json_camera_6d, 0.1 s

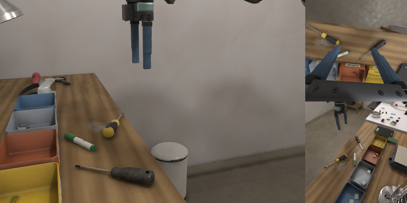R -29 -101 716, 0 95 30, 35 28 -89, 80. Camera 1262, 0 -95 -30
{"arm": {"position": [-0.029, -0.101, 0.716], "rotation": [0.937, -0.107, 0.331, 0.348, 0.280, -0.895], "gripper": 0.080}}

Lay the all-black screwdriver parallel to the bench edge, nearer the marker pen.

{"arm": {"position": [-0.030, -0.089, 0.707], "rotation": [0.858, -0.156, 0.489, 0.513, 0.256, -0.819], "gripper": 0.080}}
